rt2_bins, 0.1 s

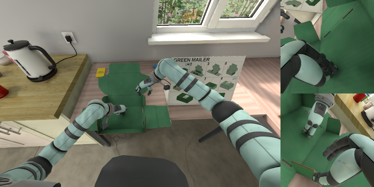R 487 12 942, 0 0 -100, -7 100 0, 37, tips 13 15 104, 17 64 105, 4 65 105. L 411 136 834, 20 -1 -98, -50 86 -11, 0, tips 10 -38 100, 20 -36 103, 3 -41 105. Base. Head 4 46. Camera 115 6 1406, 63 5 -78, 7 -100 -1

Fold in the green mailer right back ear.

0 126 127 119 128 128 128 162 128 128 128 128 128 128 128 128 128 128 128 128 128 128 128 255 128 128 128 128 128 128 128 128 128 128 128 128 128 128
